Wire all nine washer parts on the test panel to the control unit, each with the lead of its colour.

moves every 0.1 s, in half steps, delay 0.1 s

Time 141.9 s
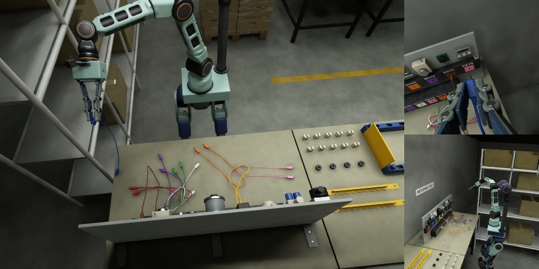C558 R399665375502562422400500498013e473629475

R514418496497492499500
R514422496
R511430495
R509434496497500499500
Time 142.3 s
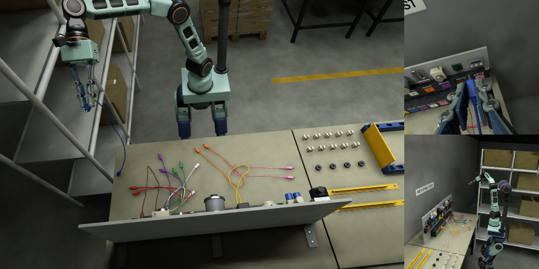C558 R402646374507561421400500491013e469630472

R508440497
R508444497
R509450496
R508460497
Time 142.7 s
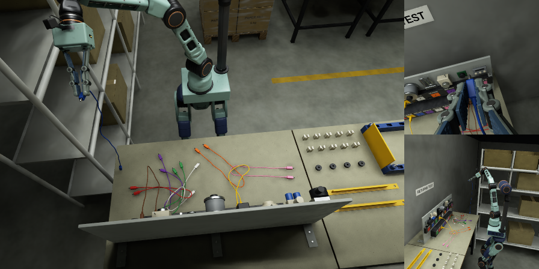C558 R404632374507560420400500491013e465632468

R504476499
hold
hold
hold
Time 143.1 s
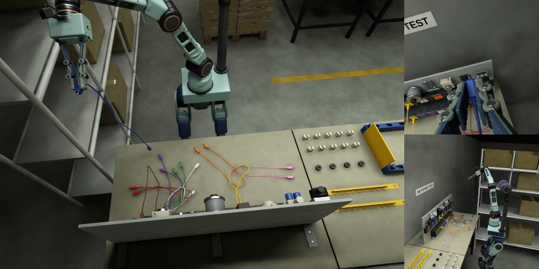C558 R405626373507560420400500491013e462634466

hold
hold
hold
hold
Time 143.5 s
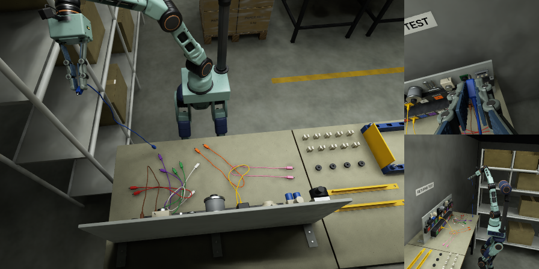C558 R405626373507560420400500491013e463634466

hold
hold
hold
hold
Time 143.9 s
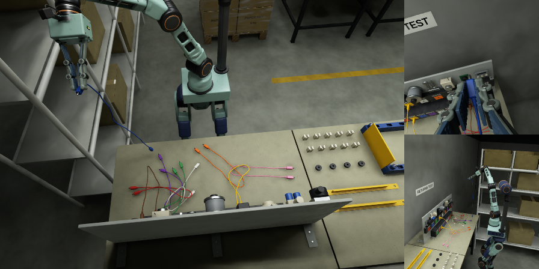C558 R405626373507560420400500491013e463634466

hold
hold
hold
hold
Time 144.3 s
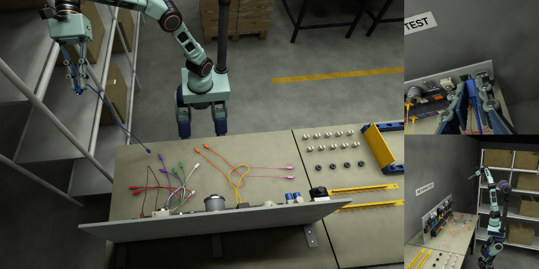C558 R405626373507560420400500491013e463634466

hold
hold
hold
hold
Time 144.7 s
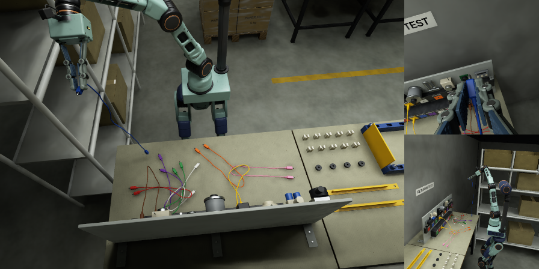C558 R405626373507560420400500491013e463634466

hold
hold
hold
hold
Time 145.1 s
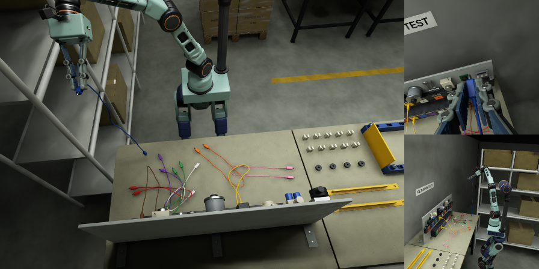C558 R405626373507560420400500491013e463634466

hold
hold
hold
hold
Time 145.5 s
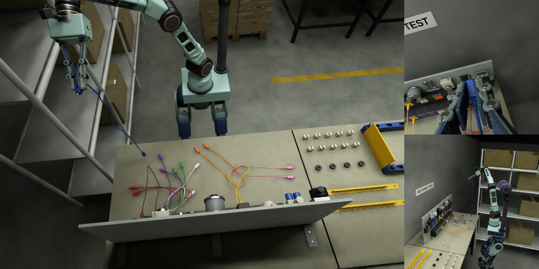C558 R405626373507560420400500491013e463634466

hold
hold
hold
hold
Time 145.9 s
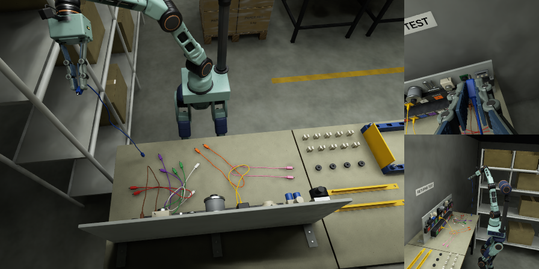C558 R405626373507560420400500491013e463634466

hold
hold
hold
hold
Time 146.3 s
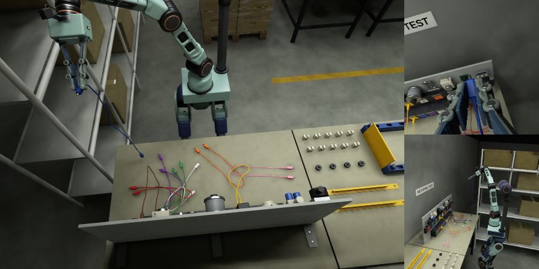C558 R405626373507560420400500491013e463634466

hold
hold
hold
hold
